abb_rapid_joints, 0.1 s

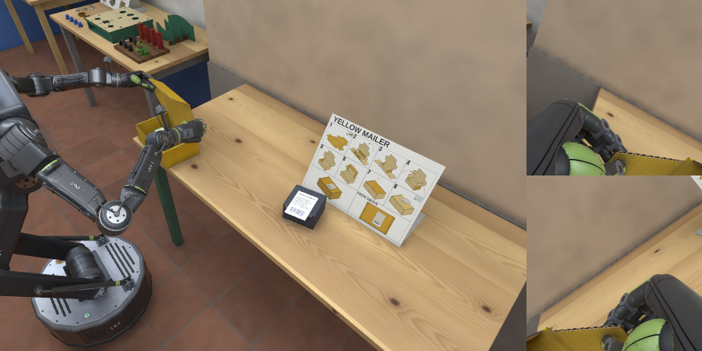R joints 28 49 -30 111 26 -39 107, 584 -197 997, 51 77 -39, 83 -55 1, 0, tips 16 43 122, 21 56 124, 5 57 125, -13 60 122, -27 55 109. L joints 39 49 -46 111 17 -38 121, 588 148 998, 48 -79 -38, -86 -51 -2, 0, tips 15 -43 123, 21 -56 125, 4 -59 125, -12 -58 122, -28 -55 109. Torso joints 414. Base. Camera 65 -1256 1808, 46 56 -69, 78 -63 0
T_ROB_R: MoveAbsJ [27.8,49.0,-30.3,111.3,26.1,-39.0,107.2], vmax, fine, tool0;
T_ROB_R: g_MoveTo 0.0;
T_ROB_R: Set_thumb [16.3,42.7,121.5];
T_ROB_R: Set_index [20.8,55.7,123.8];
T_ROB_R: Set_middle [4.6,57.2,125.0];
T_ROB_R: Set_ring [-12.5,60.4,122.4];
T_ROB_R: Set_little [-27.0,54.8,109.1];
T_ROB_L: MoveAbsJ [38.8,49.3,-46.0,111.0,17.4,-38.3,120.6], vmax, fine, tool0;
T_ROB_L: g_MoveTo 0.0;
T_ROB_L: Set_thumb [14.6,-43.5,123.3];
T_ROB_L: Set_index [21.5,-55.8,125.2];
T_ROB_L: Set_middle [3.9,-59.1,124.6];
T_ROB_L: Set_ring [-12.4,-58.0,121.7];
T_ROB_L: Set_little [-27.9,-54.9,108.8];
Set_torso [413.6];
Set_base [0.0,0.0,0.0];

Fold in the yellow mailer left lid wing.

T_ROB_R: MoveAbsJ [23.5,43.1,-26.9,116.7,13.7,-49.3,113.7], vmax, fine, tool0;
T_ROB_R: Set_thumb [17.3,52.4,117.7];
T_ROB_R: Set_index [20.5,50.9,122.1];
T_ROB_R: Set_middle [4.7,51.7,122.7];
T_ROB_R: Set_ring [-12.3,57.9,121.6];
T_ROB_R: Set_little [-27.0,54.7,109.1];
T_ROB_L: MoveAbsJ [34.0,44.5,-42.2,116.3,6.6,-50.0,126.7], vmax, fine, tool0;
T_ROB_L: Set_thumb [16.3,-56.4,118.2];
T_ROB_L: Set_index [20.6,-46.3,121.5];
T_ROB_L: Set_middle [4.1,-55.2,122.6];
T_ROB_L: Set_ring [-11.9,-55.6,121.1];
T_ROB_L: Set_little [-28.0,-54.9,108.8];
